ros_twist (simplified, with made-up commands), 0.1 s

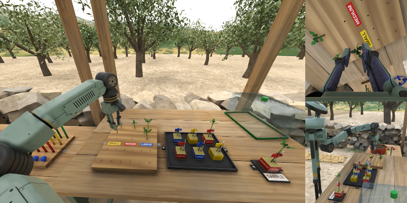R 725 -1 111, 0 0 -100, -60 80 0, 27. Base. Camera 242 -32 479, 83 -32 -46, -35 -94 0

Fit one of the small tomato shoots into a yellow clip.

twist: {linear: {x: -0.118, y: -0.182, z: 0.083}, angular: {x: 0.00, y: 0.00, z: 0.00}}
gripper: {position: 0.027}
cmd_vel: {linear: {x: 0.000, y: 0.000}, angular: {z: 0.00}}
